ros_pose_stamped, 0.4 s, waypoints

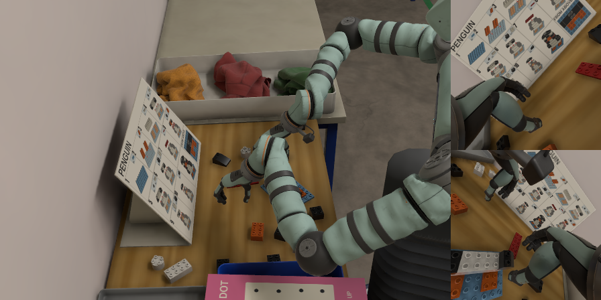R 489 -41 102, 0 0 -100, 97 24 0, 53, tips 12 6 104, 20 72 105, 5 72 106. L 547 122 82, 0 -1 -100, -96 -26 0, 44, tips 12 -11 104, 20 -67 105, 5 -67 105. Base. Camera 185 1029 1083, 29 -70 -65, -94 -33 -7
right_pose: {position: {x: 0.4888, y: -0.0406, z: 0.1024}, orientation: {x: 0.615, y: 0.789, z: -0.002, w: 0.001}}
right_gripper: {position: 0.0529}
right_thumb: {thumb_x: 0.0122, thumb_y: 0.0063, thumb_z: 0.1039}
right_index: {index_x: 0.0200, index_y: 0.0717, index_z: 0.1049}
right_middle: {middle_x: 0.0052, middle_y: 0.0719, middle_z: 0.1056}
left_pose: {position: {x: 0.5473, y: 0.1221, z: 0.0825}, orientation: {x: 0.795, y: -0.607, z: 0.001, w: 0.003}}
left_gripper: {position: 0.0439}
left_thumb: {thumb_x: 0.0123, thumb_y: -0.0108, thumb_z: 0.1042}
left_index: {index_x: 0.0205, index_y: -0.0674, index_z: 0.1049}
left_middle: {middle_x: 0.0053, middle_y: -0.0673, middle_z: 0.1046}
base: {forward: 0.0000, left: 0.0000, turn_left: 0.000}

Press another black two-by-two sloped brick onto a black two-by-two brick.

right_pose: {position: {x: 0.4880, y: -0.0439, z: 0.1026}, orientation: {x: 0.615, y: 0.789, z: -0.001, w: 0.000}}
right_gripper: {position: 0.0530}
right_index: {index_x: 0.0200, index_y: 0.0720, index_z: 0.1049}
left_pose: {position: {x: 0.5466, y: 0.1188, z: 0.0833}, orientation: {x: 0.795, y: -0.607, z: 0.000, w: 0.002}}
left_gripper: {position: 0.0441}
left_thumb: {thumb_x: 0.0124, thumb_y: -0.0110, thumb_z: 0.1043}
left_index: {index_x: 0.0205, index_y: -0.0676, index_z: 0.1049}
left_middle: {middle_x: 0.0053, middle_y: -0.0668, middle_z: 0.1046}
base: {forward: -0.0004, left: 0.0032, turn_left: -0.008}
